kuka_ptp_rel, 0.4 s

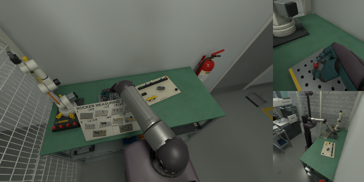R joints -20 92 -13 46 -91 -48 108, 645 319 39, -34 44 -83, 79 62 1, 14, tips 15 26 124, 15 68 125, 6 43 74, -10 40 65, -21 40 59. Torso joints 909. Base. Head -11 53. Camera 17 141 927, 59 -12 -80, -20 -98 0

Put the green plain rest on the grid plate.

PTP_REL {A1 -0.86, A2 -7.59, A3 -0.29, A4 8.62, A5 1.05, A6 1.05, A7 -0.88}
GRIP(19.7)
SET_thumb({thumb_x 0.0, thumb_y -4.1, thumb_z 0.0})
SET_index({index_x 0.1, index_y 3.5, index_z 0.1})
SET_little({little_x 0.3, little_y -1.0, little_z 1.5})
